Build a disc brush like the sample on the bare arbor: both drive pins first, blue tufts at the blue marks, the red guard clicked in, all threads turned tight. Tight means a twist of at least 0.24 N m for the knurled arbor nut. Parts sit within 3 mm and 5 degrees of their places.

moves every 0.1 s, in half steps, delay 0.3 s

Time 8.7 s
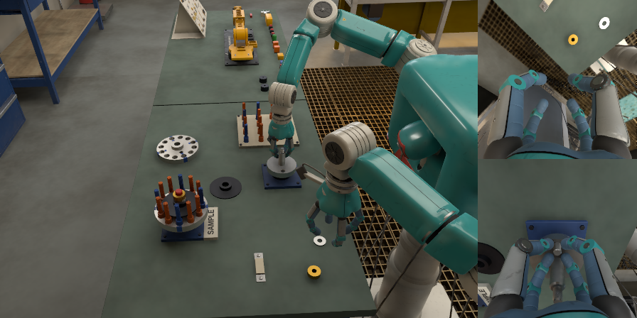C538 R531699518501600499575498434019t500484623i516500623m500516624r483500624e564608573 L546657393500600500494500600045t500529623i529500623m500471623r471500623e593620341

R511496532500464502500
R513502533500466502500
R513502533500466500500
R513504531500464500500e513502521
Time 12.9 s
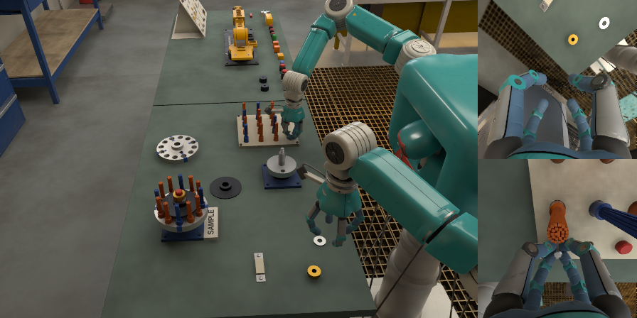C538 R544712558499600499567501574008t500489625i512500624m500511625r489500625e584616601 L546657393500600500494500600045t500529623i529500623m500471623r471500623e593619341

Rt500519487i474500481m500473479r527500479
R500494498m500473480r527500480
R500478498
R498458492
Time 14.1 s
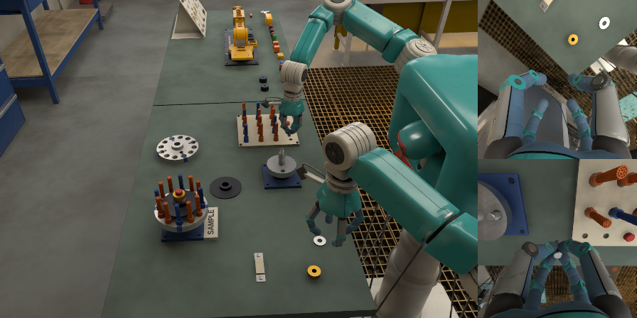C538 R539693537499600500567501574005t500490623i510500623m500509623r491500623e577607591 L546657393500600500494500600045t500529623i529500623m500471623r471500623e593620341

R481452409
R483458409e467480425
R483482413
R483514421
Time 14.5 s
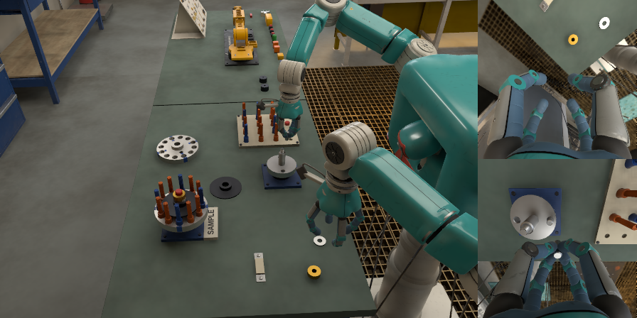C538 R535683517500600500567501574005t500490623i510500623m500509623r491500623e568603577 L546657393500600500494500600045t500529623i529500623m500471623r471500623e593620341

R490554450
R499580482
R502572500
R502550502
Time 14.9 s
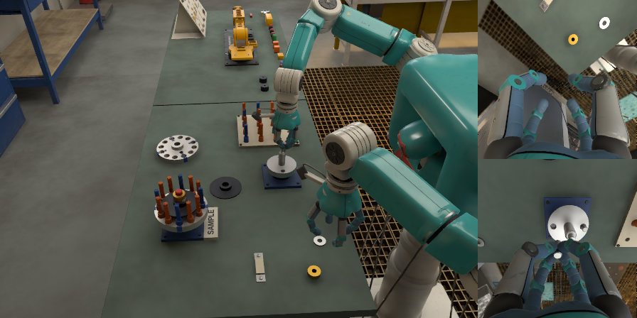C538 R532686500500600500567500574005t500490623i510500623m500509623r491500623e561606562 L546657393500600500494500600045t500529623i529500623m500471623r471500623e593619341

R502524500
R502506500
hold
hold
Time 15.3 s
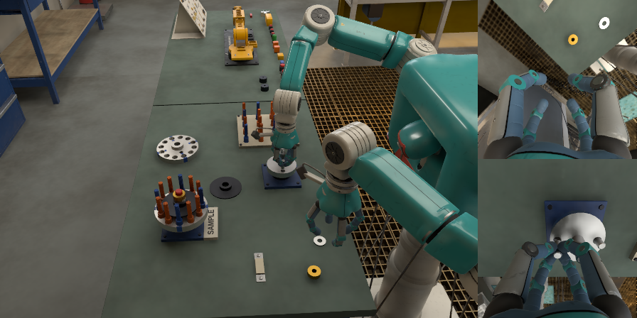C538 R532698500500600500567500574005t500490623i510500623m500509623r491500623e558612560 L546657393500600500494500600045t500529623i529500623m500471623r471500623e593620341

hold
R502500500500500498500
R502506500500500494500
R502508500
R502508500
R502508500
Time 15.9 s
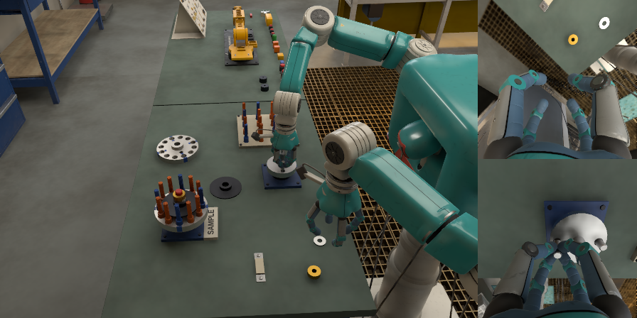C538 R532699500500600499567500574005t500490623i510500623m500509623r491500623e558613560 L546657393500600500494500600045t500529623i529500623m500471623r471500623e593619341

R502508500t500514492i481500488m500479486r521500486
R502506500t500505497i493500496m500492496r508500496
R502506500t500499500i501500500m500501500r499500500
Rt500498500i502500500m500502500r498500500
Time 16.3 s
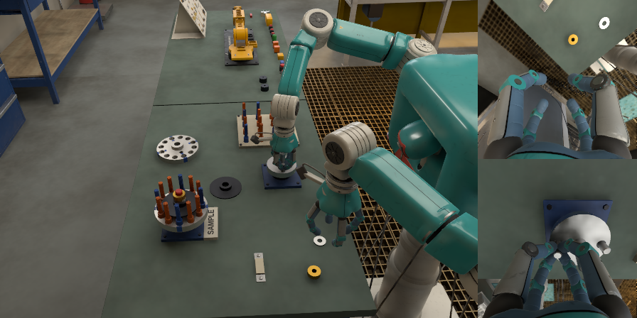C538 R532701500502600500567499574005t500490623i510500623m500509623r491500623e557615559 L546657393500600500494500600045t500529623i529500623m500471623r471500623e593620341

Rt500497500i503500500m500503500r497500500
Rt500496499i503500499m500504499r496500499
Rt500496500i504500500m500504500r495500500
Ri502500500m500503500r496500500
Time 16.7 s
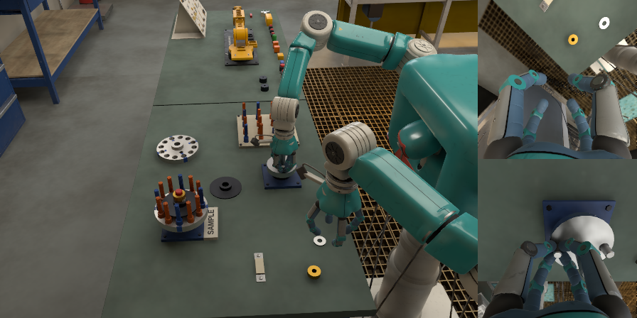C538 R532703500502600500567499574010t500488623i512500623m500512624r489500624e557616559 L546657393500600500494500600045t500529623i529500623m500471623r471500623e593620341

R502494500
R502480500i501500500
R502460500
R502434500
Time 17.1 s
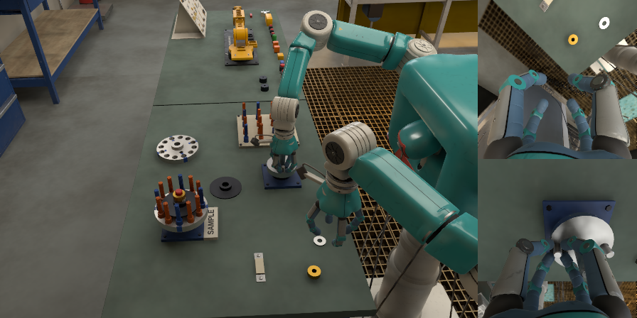C538 R532703500502600500567499574018t500484623i516500623m500516623r484500623e557615559 L546657393500600500494500600045t500529623i529500623m500471623r471500623e593620341

R502420500e516454509
R502430500e514460505
R502450500
R500472500
